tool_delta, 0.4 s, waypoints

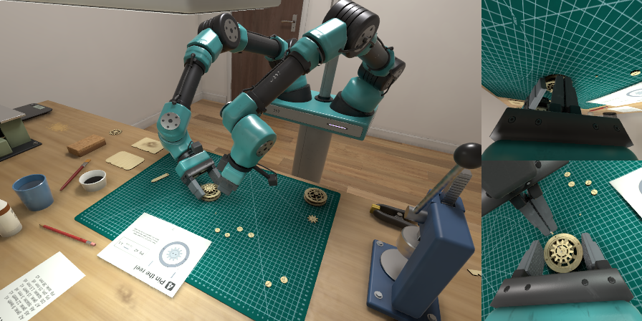R -77 475 574, 60 58 -55, -68 0 -73, 63. L -29 460 557, -38 92 12, -31 0 -95, 1. Camera 503, 2 55 83, 100 -3 0

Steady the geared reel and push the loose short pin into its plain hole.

R500500500499501501495 L504500510499500500499
